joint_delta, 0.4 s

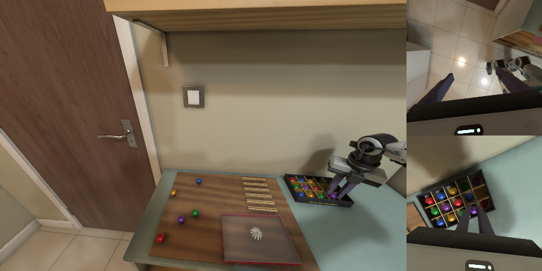R joints 67 103 -83 90 -91 69 -134, 302 -664 48, 8 -12 -99, -85 -53 0, 21. L joints 124 97 -100 131 -77 111 -143, 271 400 196, 0 0 -100, 0 -100 0, 128. Torso joints 335. Base. Head -21 30. Camera 154 -32 529, 81 -31 -50, -36 -93 0

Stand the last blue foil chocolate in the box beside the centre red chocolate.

R519501492501496511499515 L499501499501499499500500 B500500500 E500500
